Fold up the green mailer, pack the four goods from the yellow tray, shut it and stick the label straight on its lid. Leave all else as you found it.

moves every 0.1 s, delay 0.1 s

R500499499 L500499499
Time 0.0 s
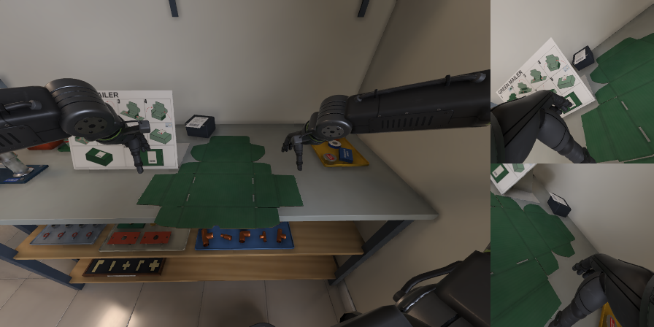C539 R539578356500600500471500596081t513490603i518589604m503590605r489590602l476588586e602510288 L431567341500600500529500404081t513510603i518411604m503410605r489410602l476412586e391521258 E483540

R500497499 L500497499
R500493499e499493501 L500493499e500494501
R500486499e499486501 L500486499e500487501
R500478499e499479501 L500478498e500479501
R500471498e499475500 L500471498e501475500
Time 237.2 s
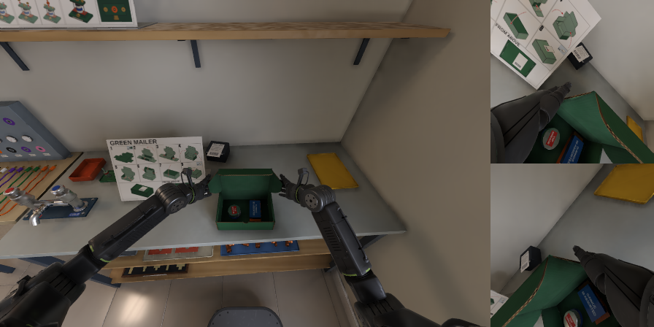C544 R529626352406525524535566567025t547587563i523621582m504629586r485623581l466603572e582621255 L475626351594525523534434433026t548413563i522379581m504371586r485379582l467397572e397601264 E500545

R558502538495482520500i500502498 L441502540495517481500i500499499e502490520
R554501536499481518500 L446500538500519482500i500499499e519504524
R541498528509481512500 L461496528509520487500i500498497
R524497517519481503500e503479534 L477496517520520495500i500498498
R510498508528481495500t499501500e502484524 L491497507529519504500r500500499
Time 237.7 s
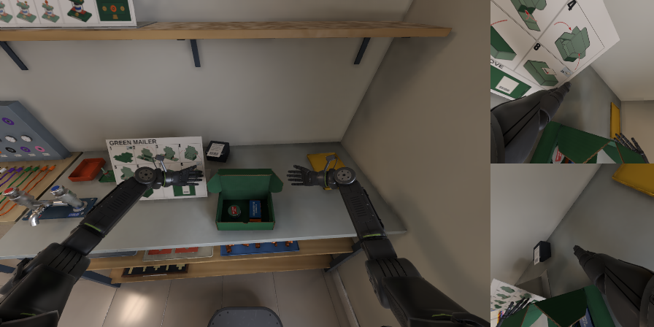C544 R548626364400504496500566575026t547587562i523622580m504629586r485622582l466603572e588611272 L455626364600505496500433426025t547412562i522380582m504370585r485378582l467397572e402599272 E500545

R502498502533482491500 L499498502534518509500i500499498
R499499500536482489500t500501500 L503499500536518511500i500499498
R496499500537482489500e495493513 L504498500537518511500
R496499500537482489500e498491513 L504498500537518511500i500499499
R496498500537482489500e498490513 L504498499537518511500e510497513
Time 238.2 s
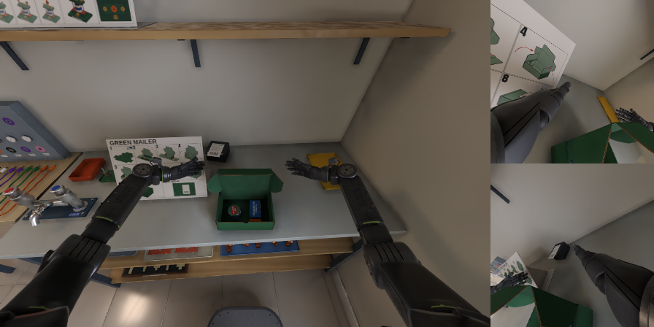C544 R548626365406526477483522596025t547587562i523622580m504629586r485622582l466603572e587607278 L455626365594526477483478404024t547412562i522380583m504370585r485379581l467397572e409601278 E500545

R497498499537483489500e500489513 L504498499537518511500
R497498499537483489500 L504498498537518512500i501498498
R497498498537482489500e501488513 L504498498537518512500
R496498498531485490500 L504498498532515510500
R498499499520490494500 L502499499520509506500
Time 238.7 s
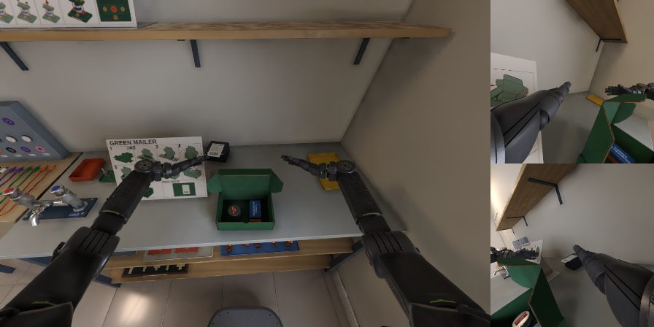C544 R547626365419553476458476588025t548587562i523622580m504629586r485622582l466603572e587603283 L456626365581554476458524412025t547412562i523379581m504370585r485379581l467397572e412600282 E500545

hold
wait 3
R500499498
hold
Lt507505503i499502503m500501500r500500501
Lt519525516i497512512m500507507r501504505l500501501
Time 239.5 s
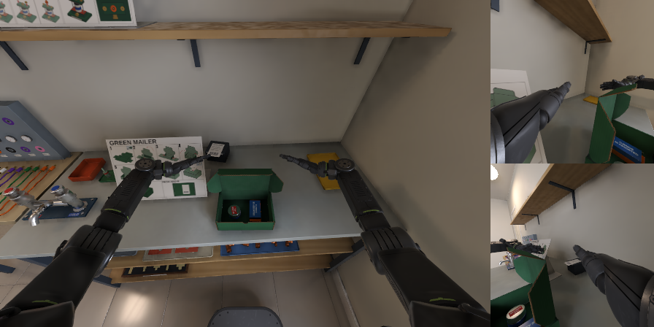C544 R547627365421557477454470584025t548587562i523622580m504629586r485622582l466603572e587602283 L456626365579558478455529416026t548413563i523379582m504371586r485378581l467397572e413600282 E500545

Lt513551532i496519517m500519515r502513512l502504505
Lt487571539i496527519m500531516r503518514l505507507
Lt455574528i498520512m500531511r503522514l508512511
Lt453552512i499513507r502518509l507509508
Lt471529500r501513506
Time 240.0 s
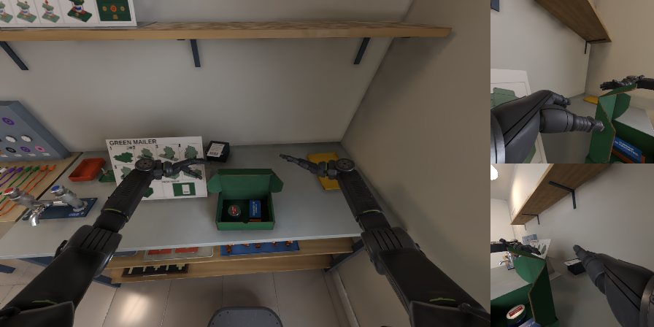C544 R547627365421557477455470584025t548587562i523622580m504629586r485622582l466603572e587602283 L456626365579558478455529416078t527499606i518409603m504408605r489403600l474408582e413600282 E500545

Lt490512497l502504503
Lt494505498
Rt506496502i500497503m500498501r500499501
Rt517478514i499488512m500490508r501486511l501495505 Lr500501500
Rt514453530i498479518m501479515r503443518l504471516
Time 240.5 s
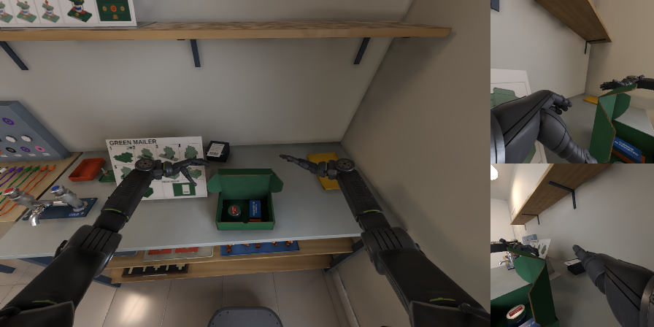C544 R547627365421557477454470584026t554582565i522616587m504625588r485619585l466602573e587602283 L456626365579558478455529416081t513511603i518411604m504410605r489410602l476412585e413600282 E500545

Rt491431538i498475517m501468516r506418491l512440504
Rt453422530i498481511m501474512r506431463l514438477
Rt456445514m501482505l508460464
Rt467469501l505489473
Rt487488497r500499494l504499492
